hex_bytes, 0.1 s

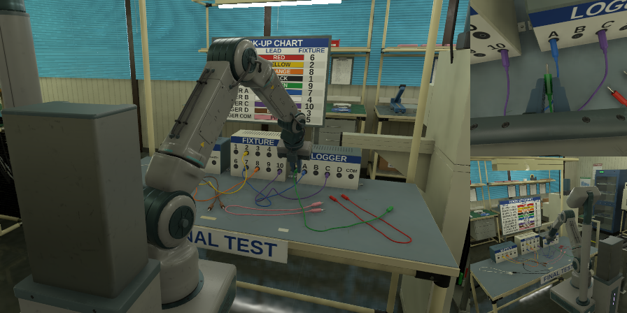R 222 380 1158, 20 87 46, 92 0 -39, 10. Base. Camera 466, 0 28 96, 100 0 0

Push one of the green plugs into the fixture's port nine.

8366A582F8308067BEFF8800800800
